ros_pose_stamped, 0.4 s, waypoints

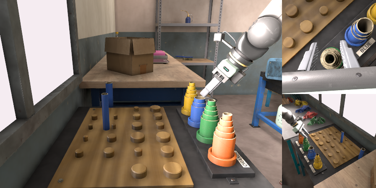R 483 64 173, 45 -37 -81, -64 -77 0, 39. Base. Camera 723 696 363, -4 -95 -30, -100 4 0
pose: {position: {x: 0.4829, y: 0.0644, z: 0.1734}, orientation: {x: 0.895, y: -0.321, z: 0.291, w: 0.105}}
gripper: {position: 0.0394}
base: {forward: 0.0000, left: 0.0000, turn_left: 0.000}

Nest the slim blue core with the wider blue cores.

pose: {position: {x: 0.5865, y: -0.0374, z: 0.1810}, orientation: {x: 0.899, y: -0.300, z: 0.302, w: 0.099}}
gripper: {position: 0.0513}
base: {forward: 0.0000, left: 0.0001, turn_left: 0.000}
